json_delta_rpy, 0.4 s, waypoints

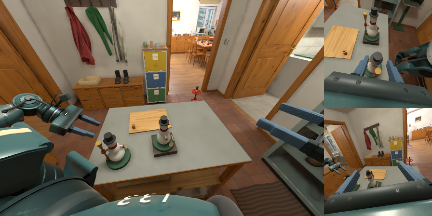R 409 -124 418, 54 84 -7, 84 -55 -2, 110. L 248 428 248, 39 -66 -64, -86 -51 0, 51. Base. Camera 106 38 596, 70 35 -62, 45 -89 0

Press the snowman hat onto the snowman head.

{"right": {"position": {"x": 0.0, "y": 0.2, "z": 0.0}}, "left": {"position": {"x": -24.2, "y": 41.5, "z": 16.9}, "rotation": {"roll": -0.1, "pitch": -0.1, "yaw": 0.4}}, "base": {"forward": 0.3, "left": -0.5, "turn_left": 0.0}}
